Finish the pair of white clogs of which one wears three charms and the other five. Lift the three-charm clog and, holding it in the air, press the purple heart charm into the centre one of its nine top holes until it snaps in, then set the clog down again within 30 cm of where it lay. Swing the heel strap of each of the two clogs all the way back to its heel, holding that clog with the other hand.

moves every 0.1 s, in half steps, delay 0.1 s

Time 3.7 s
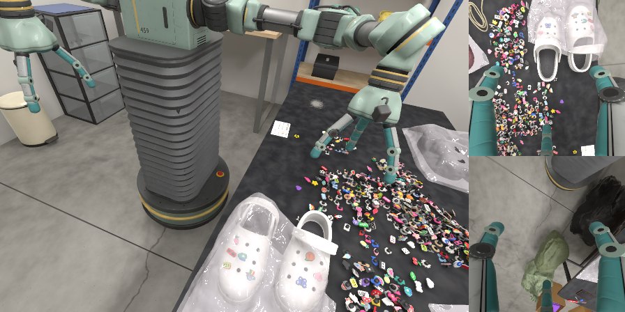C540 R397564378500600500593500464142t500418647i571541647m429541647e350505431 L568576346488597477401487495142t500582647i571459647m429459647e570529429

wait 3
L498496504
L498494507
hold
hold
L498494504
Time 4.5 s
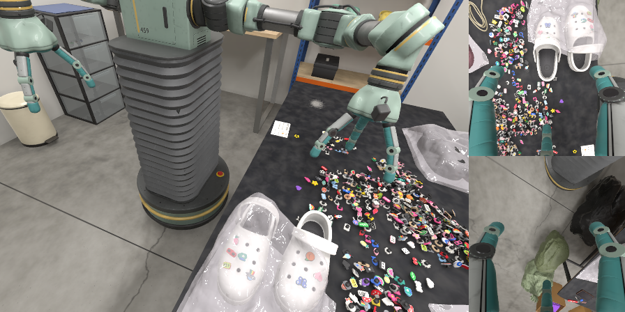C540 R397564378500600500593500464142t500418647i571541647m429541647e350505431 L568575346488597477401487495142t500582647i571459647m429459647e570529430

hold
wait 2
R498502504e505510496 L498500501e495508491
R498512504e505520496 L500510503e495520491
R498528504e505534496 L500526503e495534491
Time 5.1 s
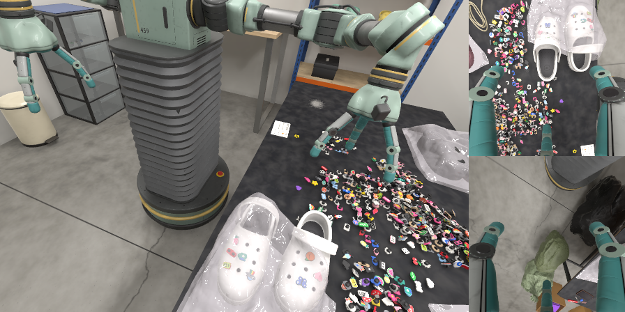C540 R397564378500600500593500464142t500418647i571541647m429541647e350505431 L568575346488596477401487495142t500582647i571459647m429459647e570529430

R498544501e505546496 L498544504e497546492
R498556501e505556496 L498556504e498552494
R500558503e505560496 L498558501e498554494
R500556503e505558496 L500554503e498554494
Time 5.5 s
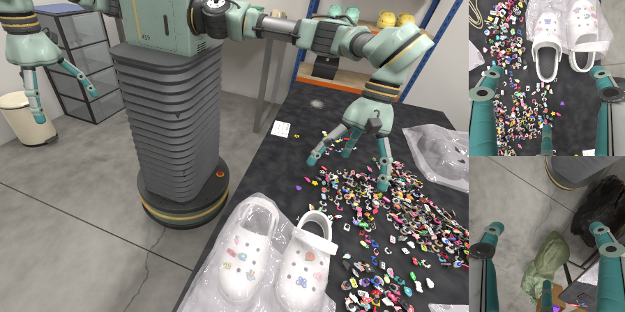C540 R397572378500600500593500464142t500418647i571541647m429541647e350512431 L568583346488597477401487495142t500582647i571459647m429459647e570535430

R500548503e506552498 L500546503e497554492
R498546504e506552498 L498546504e497554492
R498548504e506554498 L498548504e497556492
R498552504e505558496 L498552504e497558492
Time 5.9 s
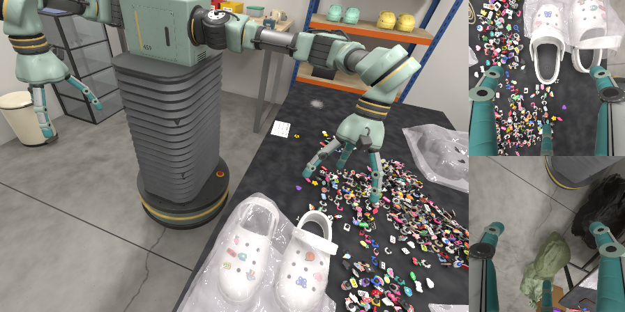C540 R397582378500600500593500464142t500418647i571541647m429541647e350523431 L568593346488597477401487495142t500582647i571459647m429459647e570546430

R500554503e505558496 L500552503e497560492
R500552503e506556498 L500550503e497558492
R500552503e505556496 L500552503e497558492
R500546503e506554498 L498546501e495556491
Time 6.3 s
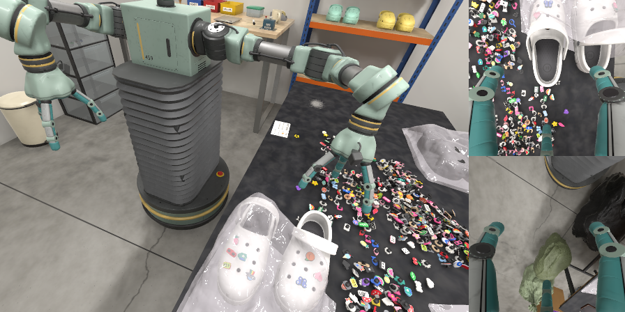C540 R397590378500600500593500464142t500418647i571541647m429541647e350530431 L568601346488597477401487495142t500582647i571459647m429459647e570553430

R500536503e507548499 L497536502e495556491
R500520503 L498520501
L498506504
L500498503
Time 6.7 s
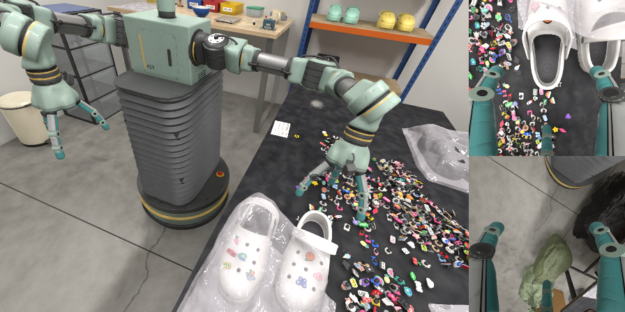C540 R397596378500600500593500464142t500418647i571541647m429541647e350538431 L568607346488597477401487495142t500582647i571459647m429459647e570561430

hold
hold
hold
R498500501
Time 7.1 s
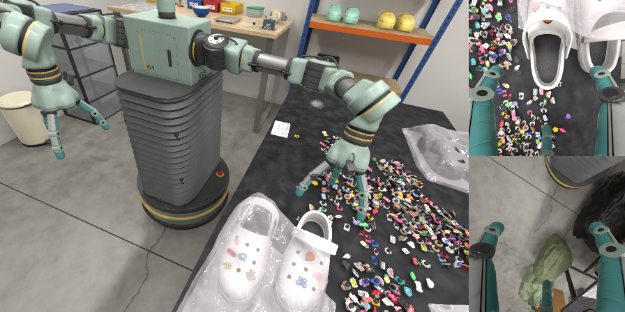C540 R397596378500600500593500464142t500418647i571541647m429541647e350538431 L568607346488597477401487495142t500582647i571459647m429459647e570562430

L495512497t500492500i493504500m507504500
L489544486t500492502i496502502m504502502
L481574476t500487504i483510505m517510505
L480590472t500498499i497502499m503502499
L483588475499502498500t500501498i500500498m500500498
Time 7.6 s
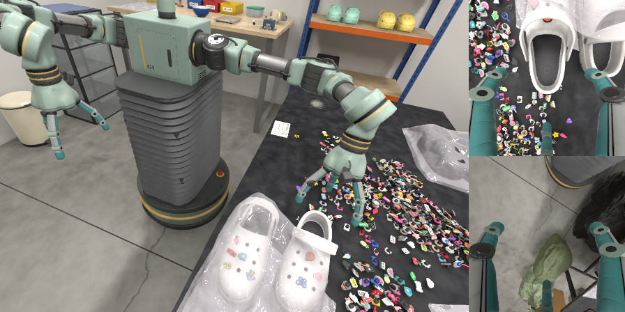C540 R397596378500600500593500464142t500418647i571541647m429541647e350538431 L567613344488597477401486495134t500574648i565462648m435462648e569563428

L487582480t500503497i504497496m496498496
L490570485t500499499i501499498m499500498
L491558489500500500500t500491502i487508502m513507502
R498498504 L494542492t500498500i499501500m501501500
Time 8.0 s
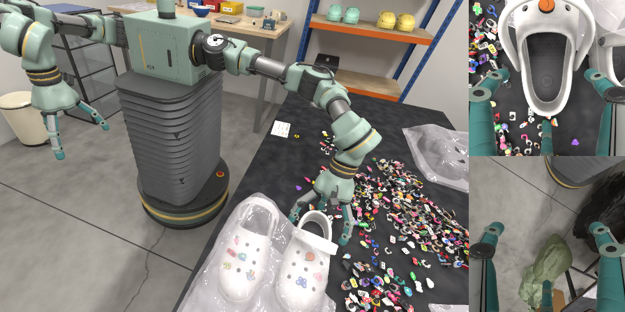C540 R397596378500600500593500464142t500418647i571541647m429541647e350538431 L564628340488597477401487496130t500573647i563463647m437464647e567567424

L495524497i501500500m499499500
hold
hold
hold
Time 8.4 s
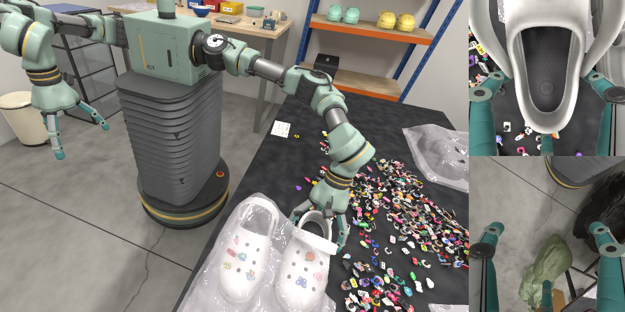C540 R397596378500600500593500464142t500418647i571541647m429541647e350538431 L564634338488597477401487496125t500571647i561465647m439465647e566569422

Lt500496500i498501500m502501500
Lt500495500i496502500m504502500
Lt500495500
Lt500497500i496502500m504502500
Lt500499500i501500500m504502500
L500496503t500503500m504502500
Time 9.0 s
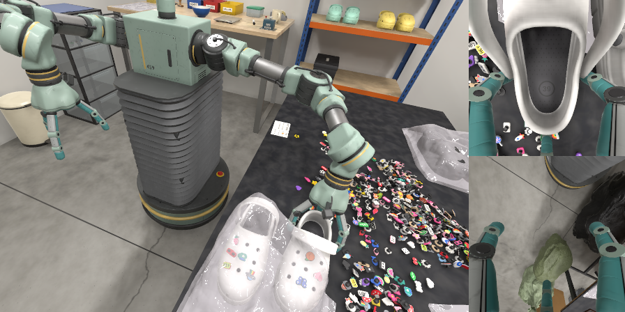C540 R397596378500600500593500464142t500418647i571541647m429541647e350538431 L564634338488597477401487496117t500566647i558466647m443467647e566569422

Lm504502500
Lm504502500
Lm504503500
Lm504503500
Lm504503500
Lm504502500
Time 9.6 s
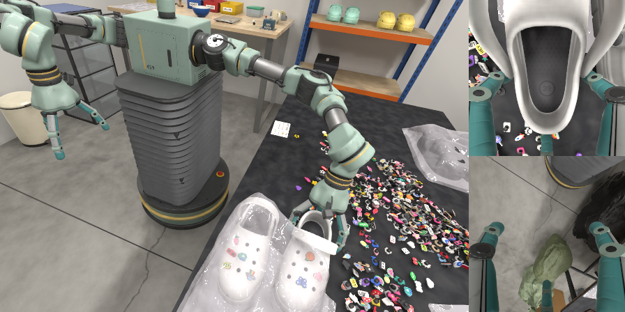C540 R397596378500600500593500464142t500418647i571541647m429541647e350538431 L564634338488597477401487496115t500569647i560466647m449471647e566569422

Lt500487501i486508502m513507500
Lt500473500i469517500m528516496
Lt500462497i455525493m540523488
Li464521492m533519489
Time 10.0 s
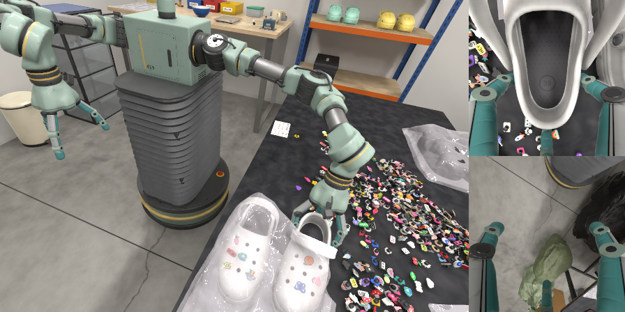C540 R397596378500600500593500464142t500418647i571541647m429541647e350538431 L564634338488597477401487496090t500557647i548472648m461477647e566569422

Lt500467493i461523488m535521485
Lm535520486
Li462524488
Li463525488
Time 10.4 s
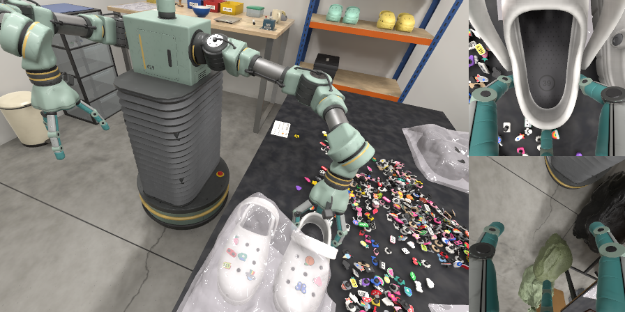C540 R397596378500600500593500464142t500418647i571541647m429541647e350538431 L564634338488597477401487496088t500555646i547471648m461477646e565569422

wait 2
R492498506503500485500 L502474509
R485498510505502468500 L509454521
R479498512507504457500 L525444551
R476498514508504453500 L541448585
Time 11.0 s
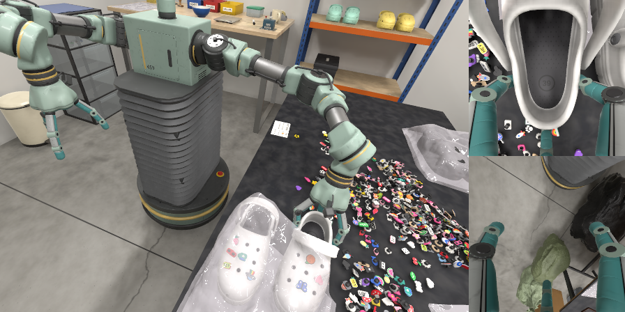C540 R397596378506600502593495464142t500418647i571541647m429541647e347540432 L564632339488597478401487496088t500555646i547471648m462476646e566568423

R478498515508502453500 L556456609
R478498515508502453500 L559458617t500469495i463526488
R480500513508502453500 L556442609
R477502513510504451500 L546422596e525450587
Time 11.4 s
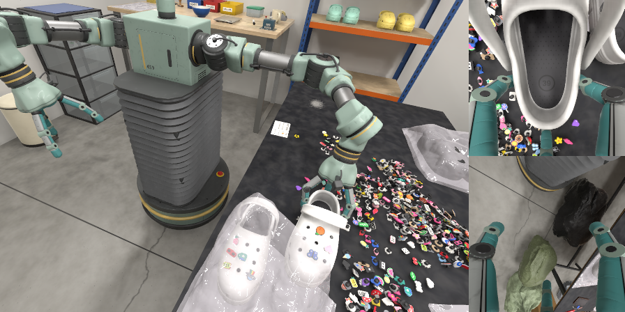C540 R394596380533594506588472461142t500418647i571541647m429541647e337549436 L572624354489597477401488496088t500555646i547471648m462476646e574559438

R477502513509504450500 L526394569498502501500
R478502515509504450500 L502376544497504502500
R478500515507504451500 L467372526497512505500
R480502513508502453500 L435380518495520507500
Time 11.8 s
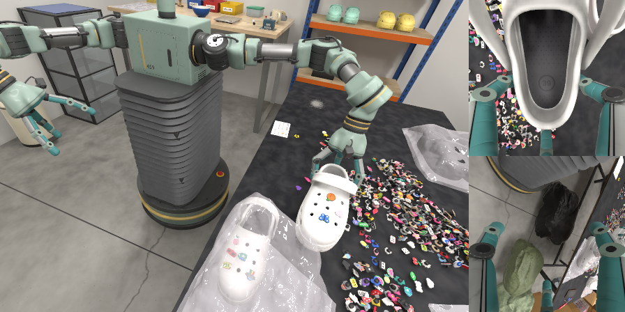C540 R391596382557581510576451457142t500418647i571541647m429541647e329559440 L577610367488597477401487497088t500555646i547471648m462476646e577551451

R480502513508502453500 L406398513493528511500
R480502513510502451500 L389412511491532512500i463527488e498496494
R481502515510504451500 L379422511491534512500e498506491
R480502513508504453500 L375426512490534513500e497510480
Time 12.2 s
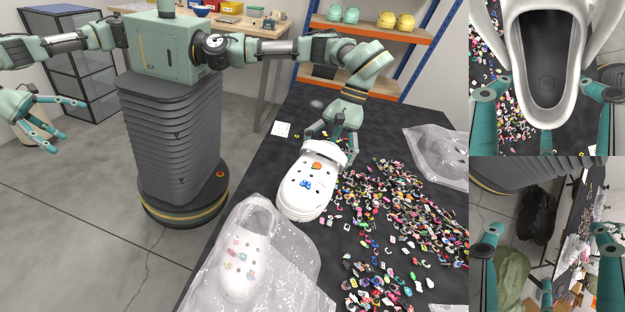C540 R389596384577562513560435453142t500418647i571541647m429541647e325569444 L564592369481595476402483510088t500555646i547471648m462476646e577548453

R481502515508504453500 L373428511490534513500
R481502515507502451500 L373428511490536513500
R481502515509502450500 L373430511490536513500
R481502515509502450500 L371434510490536513500
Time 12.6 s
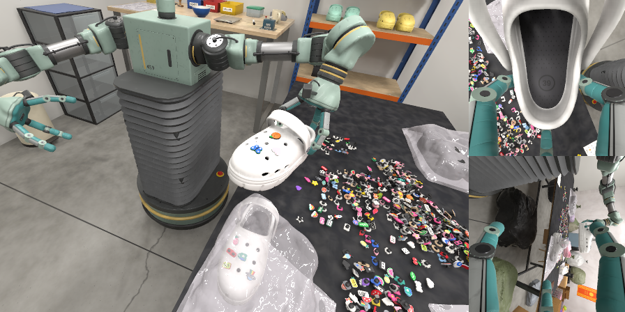C540 R386596386591538514540424449142t500418647i571541647m429541647e323579447 L543581370470592476407478530088t500555646i547471648m462476646e576549450

R481504515510504451500 L368442510491536515500
R484502515508504453500 L366454511490538516500
R484504515508504453500 L362468512490540516500e459570400
R484502515508502453500 L361484511488540514500e455570398
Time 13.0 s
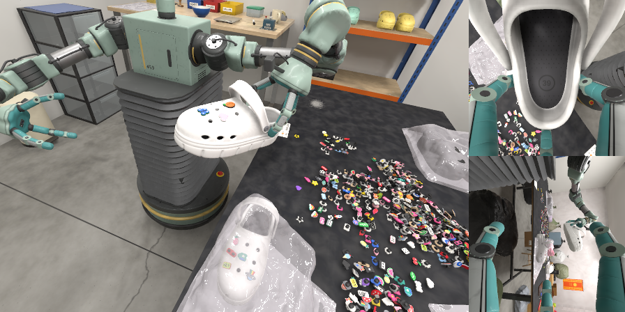C540 R383596388598511514517419444142t500418647i571541647m429541647e324589450 L521571371459589479417474550088t500555646i548471648m462476646e573554438

R484502515510502451500 L358500510488540514500i464528488m534522486e449564403
R484504515510502451500 L358516510490538516500
R484504515509502450500 L361532511491538515500
R485502517507504451500 L365542510491538515500
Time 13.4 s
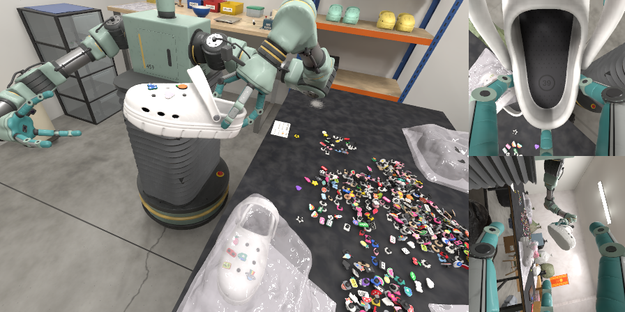C540 R381596390598483512494421439142t500418647i571541647m429541647e326598453 L498571373449584484433472569088t500556646i548472648m462477646e566565423

R487502516507504451500 L369552509490536513500e434578430
R487502516508504453500 L371560510490536513500e427586433
R487502516510502451500 L371562510491536515500e416594436
R487502516510502451500 L372564512491536515500e409594442
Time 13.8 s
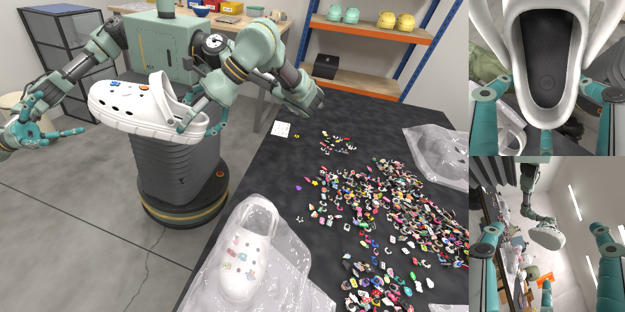C540 R378596392588454509470430435142t500418647i571541647m429541647e331610456 L473581374440579493453472584088t500556646i548472648m462477646e552579408

R491502515510502451500 L372564509491536515500e401596448
R493502513508502453500 L373564511490534513500e393596455
R500502510507502451500 L372564509490534513500
R511502507508504453500 L378560510490532513500
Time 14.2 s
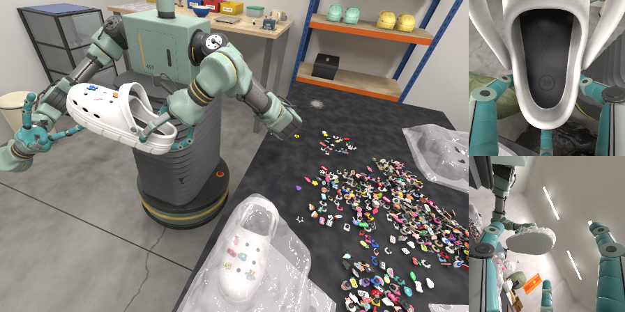C540 R376596393575434505454443432142t500418647i571541647m429541647e335617459 L455590375434575501471473592088t500556646i548472648m462477646e540591401

R536502497508504455500 L412542508493524511500
R566504486507502461500
R596504473503502472500 L485504504
R610504464
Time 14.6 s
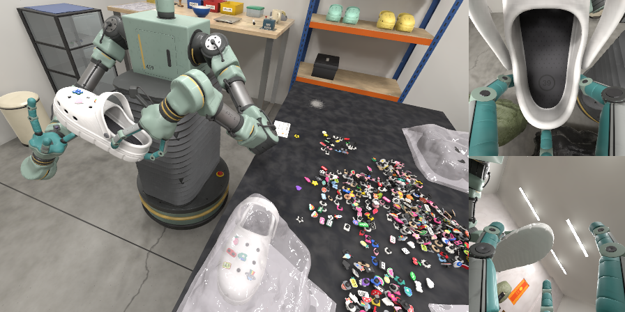C540 R381597392554416500439461431142t500418647i571541647m429541647e348627459 L438599376431572508487476596088t500556646i548472648m462477646e526601398

R585504471
R547500486502500499500
hold
hold
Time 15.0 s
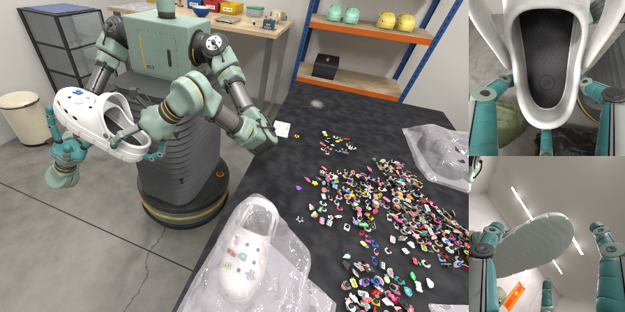C540 R394598388550413499437464431142t500418647i571541647m429541647e356628455 L439599376430571508487476596088t500556646i548472648m462477646e526602398

hold
hold
hold
hold
R498496504
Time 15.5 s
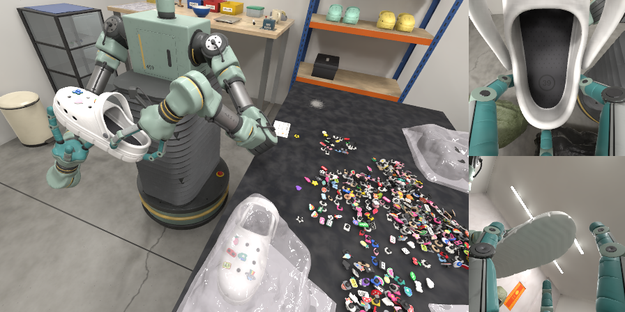C540 R394598387550413499437465431142t500418647i571541647m429541647e356628455 L438599376430571508487476596088t500556646i548472648m462477646e526602398

R498494504 L501498502
hold
hold
L498496501
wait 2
R511476504t500503500i497498500m503498500
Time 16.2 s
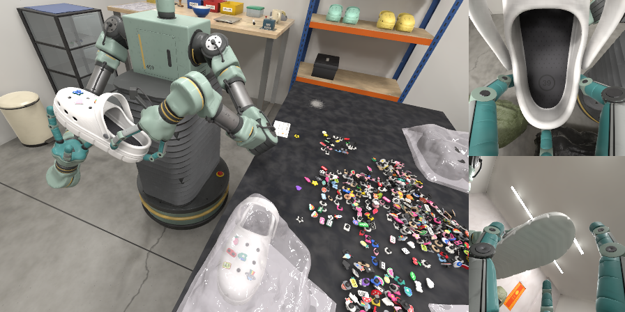C540 R394597388550413499437465431142t500418647i571541647m429541647e355628456 L439599376430571508487476596088t500556646i548472648m462477646e526602398

R522456503t500505500i496498500m504498500 Lt500468495m532522487
R531444501i496498500m504498500
R531444501t500504500i497498500m503498500
R527452502t500507502i490494503m510494503
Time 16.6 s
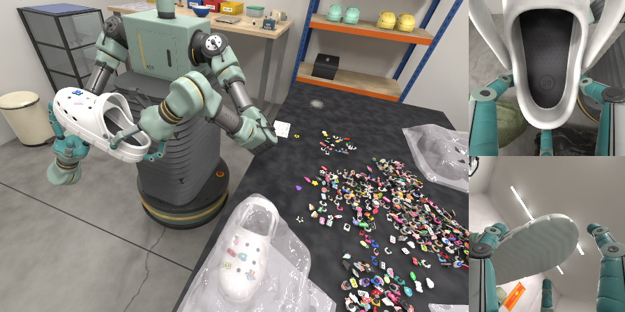C540 R397593388550413499437465431139t500423647i567539647m433539647e355628456 L439599376430571508487476596088t500556646i548472648m462477646e526602398

R520460502t500501500i499499500m501499500 L500496503
R512474503t500507502i489494503m511494503
Rt500517502i476486502m524486502
Rt500524502i469482501m532482501
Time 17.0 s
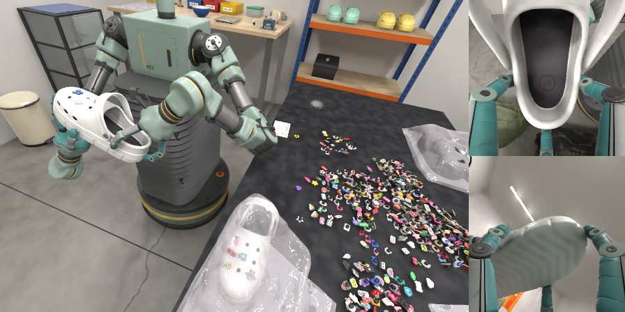C540 R401586387550413499437465431128t500427648i562536648m438536648e354628456 L439599376430571508487476596088t500556647i548472648m462477646e526602398

Rt500493498i505504498m495503498
Rt500489497i507506497m492505497
Rt500488497i508507497m492505497
Rt500511501i487494502m512493502
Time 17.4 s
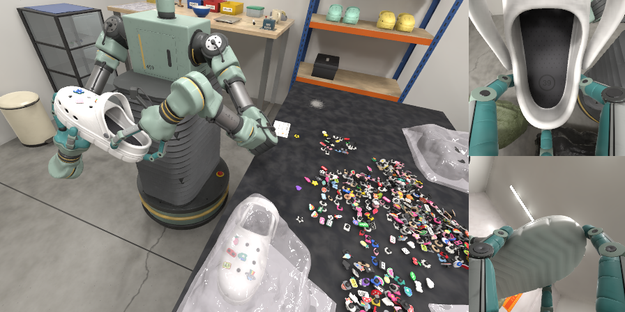C540 R401586387550413498437465431126t500429648i562535648m438536648e354628456 L439599376430571508487476596088t500556647i548472648m462477646e526602398

Rt500530501i467481502m533481502
Rt500507500i498499500m502499500
Rt500499499i498499500m502499500
Rt500512500i480489501m520488501
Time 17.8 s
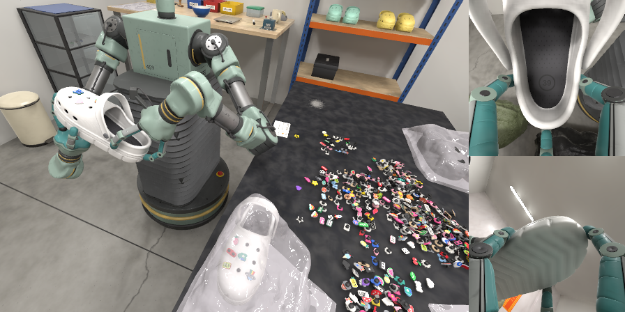C540 R401586387550413499437465431122t500434648i561535648m439535648e354628456 L439599376430571508487476596088t500556647i548472648m462477646e526602398

Rt500527500i462478499m538477499
Rt500533498i455474496m545473495
Ri456475496
Ri457476496m543474495
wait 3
Lt500483499i481515497m517512496
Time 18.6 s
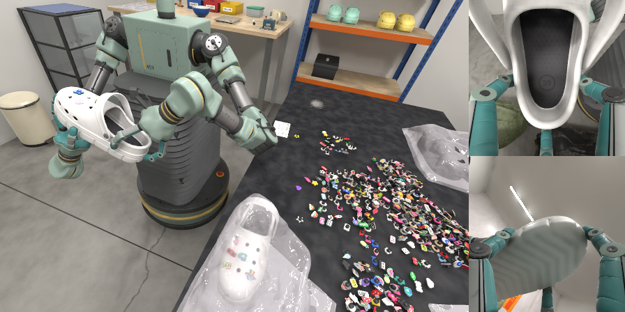C540 R401586387550413499437465431117t500436647i559534648m442535648e354628456 L439599376430571508487476596091t500558646i549471648m461476647e526602398

Lt500501500i500500501m500500501
Lt500502500i501499500m499499500
Lt500502500i502499500m498499500
Ri457477496m542473495 Lt500503500i503499500m498499500
R500496503 Lt500507500i508497500m490495500
Lt500517499i516492499m476488499
Lt500514500i512493499m477488499
Lt500506500i506496499m487493499
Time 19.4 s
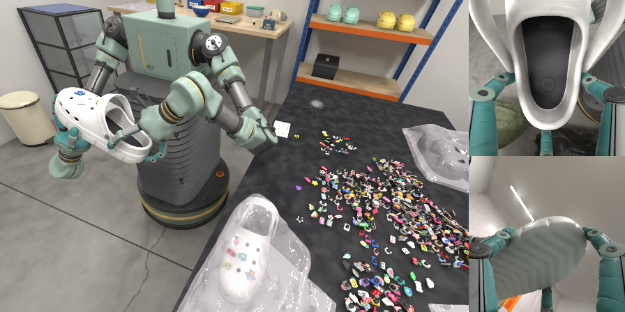C540 R401586387550413499437465431117t500435647i558534648m441534648e354628456 L439599376430571508487476596110t500566647i557467648m450470647e526602398

Li499501499m498499499
Lt500497500m502501500
hold
Lt500499500
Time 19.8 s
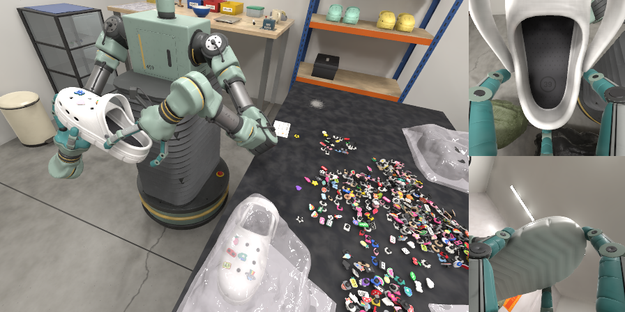C540 R401586387550414499437465431117t500435647i558534648m441534648e354628456 L439599376430571508487476596127t500572647i562465647m438464646e526602398

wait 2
L527470499t500492500i493504500m508505500
L558442495t500488500i490505500m511507500e540456499
L589430493498504497500i490505500m511507500e561438506
L606442498495510494500t500493500i490505500m511506500e572438517
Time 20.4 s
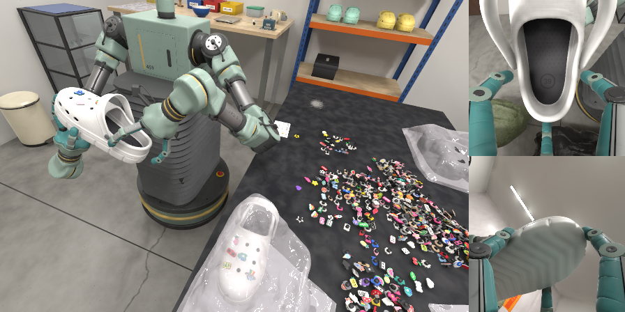C540 R401586387550413499437465431117t500435647i558534648m441534648e354628456 L444594375430571508487476596109t500563647i555469647m446469646e532596398

L616472502490518487500t500496500i490506500m511506500e575446527
Rt500532498i459476496 L622500506488524481500t500496500i490506500m511506500e575458537
L624520509487528480500t500494500i490506500m511506500e573466544
L625528510485528478500t500492500i490506500m510506500e572466550
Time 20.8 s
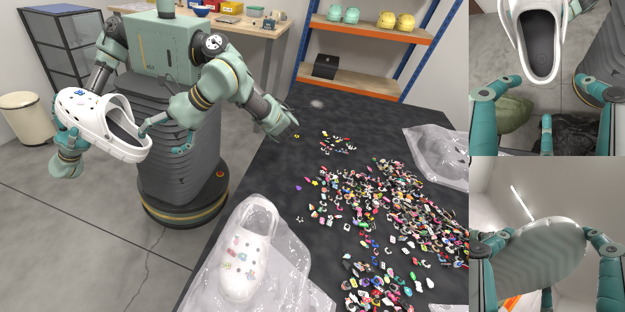C540 R401586387550414499437465431117t500435647i558533648m441534648e354628456 L463590375436576511495482598088t500557647i543475647m458476646e545588404

L627532512487530477500t500491500i490506500m510506500e571468554
L627532512486530476500t500491500i490506500m510506500e561470551
L627532512486530476500t500488500i489506500m510506500e562460556
L625532510484530477500t500488500i489506500m510506500e563452560
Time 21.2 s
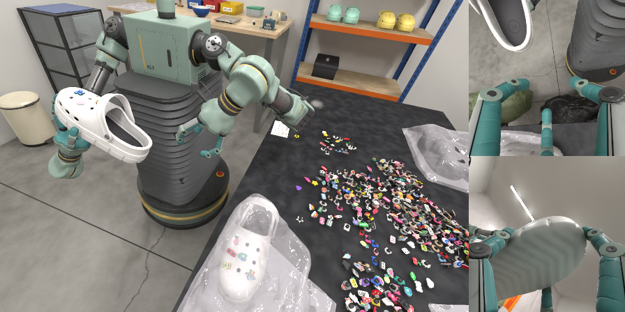C540 R401586387550414499437465431117t500435647i558533648m441534648e354628456 L482595377447583514508489599066t500547647i534481647m468482646e554584411

L627532512484528477500t500488500i490506500m505503500e561450564
L624532512485528478500t500488500i495503500m504502500e551454559
L610528513487526480500t500488500i496502500m503502500e538472551
L594524510490522480500t500497499i494503498m506504498
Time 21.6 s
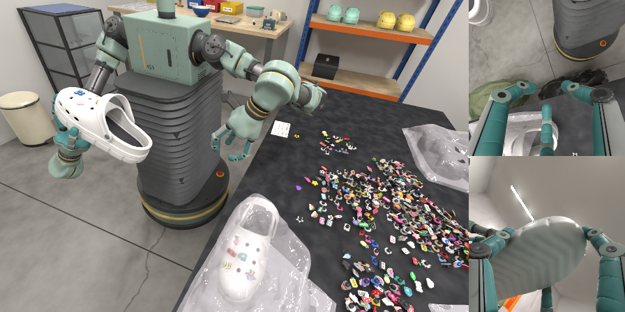C540 R401586387550414499437465431117t500435647i558533648m441534648e354628456 L503601378460591514523495597042t500533647i522487647m476486646e564577422

L584520510489520483500t500499500i499501500m501500500
L584522510489520483500t500496499i494503498m505503499
L591524512489522483500t500484495i484509492m515509493
L600526513488522481500t500497501i502499501m499500501
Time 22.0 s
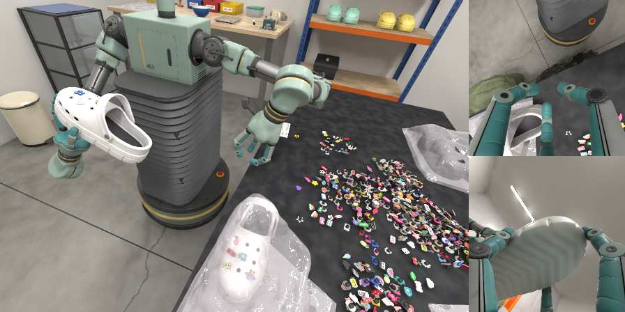C540 R401586387550414499437465431117t500435647i558533648m441534648e354627456 L519606379470595512534499594033t500528646i519489646m480488646e569574429

L611528514487524480500t500501501e516528543
L618530514487526477500t500506503i510494504e517526548
L625532513487528477500e516520546
L625534513487530477500i502499500e514526550
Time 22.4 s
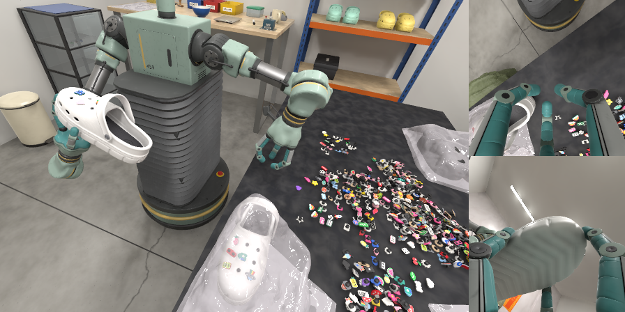C540 R401586387550414499437465431117t500435647i558533648m441534648e354628456 L536611381482598508547501588029t500523646i519489646m481489646e572579437

L625538513487530477500e511530550
L614550515487526477500e507540551
L586574511489520483500e498552540
L555588508493512488500e493554533
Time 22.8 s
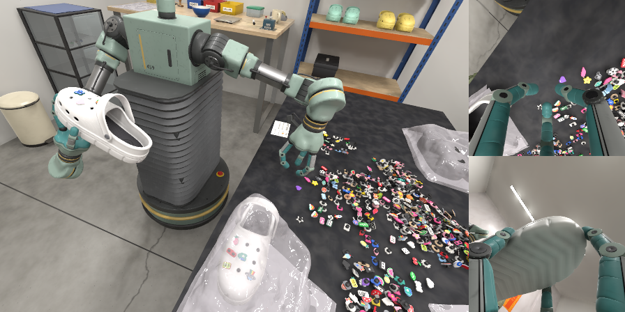C540 R401586387550414499437465431117t500435647i558533648m441534648e354628456 L557618382495600503561501579032t500524647i521488646m479488647e573584445

L527568505e493540521
L510536503
hold
Rt499533498i460477496
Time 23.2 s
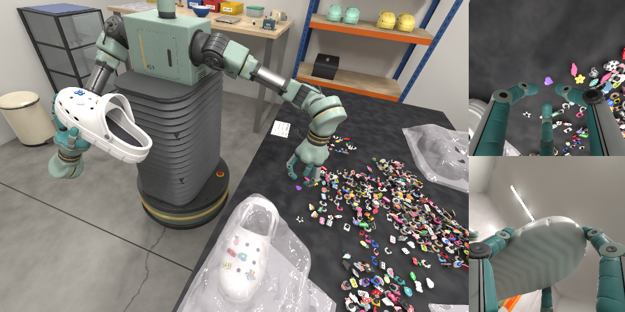C540 R401586387550414499437465431117t500435647i558533648m441534648e354628456 L565630383500600500565500576032t500524647i521488646m479488647e573591450

hold
hold
L499508506500486500500
L499518508500472500500
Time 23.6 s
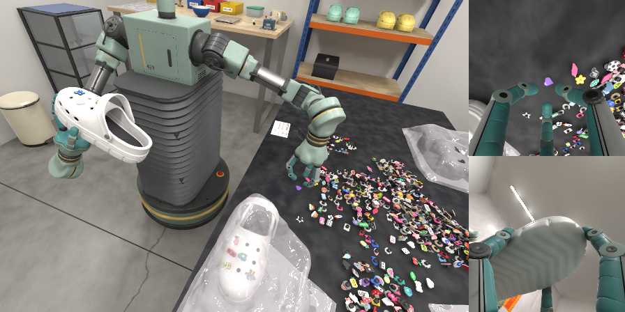C540 R401586387550414499437465431117t500435647i558533648m441534648e354628456 L564630383500600500564500577032t500524647i521488646m479488647e573592450

L501528512500462500500
L501532512500460500500
L500532510500468500500
L499532506500478500500
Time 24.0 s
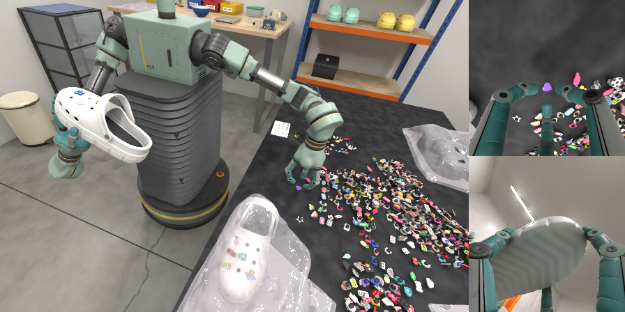C540 R401586387550414499437465431117t500435647i558533648m441534648e354628456 L565635384500600500548500587032t500524647i521488646m479488647e572593452

L498528504
L498524504
L500518503
L500514503e490522497
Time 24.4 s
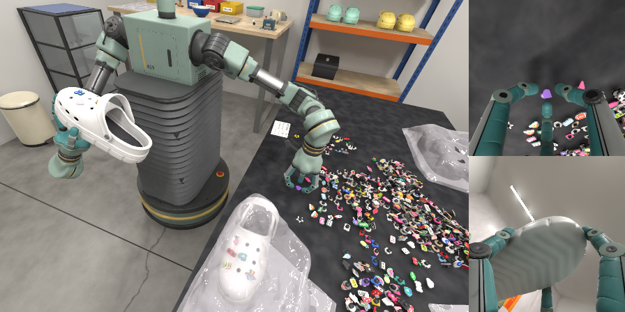C540 R401586387550414499437465431117t500435647i558533648m441534648e354628456 L565640385500600501542500591032t500524647i521488646m479488647e572596453

Le492518499
hold
hold
hold
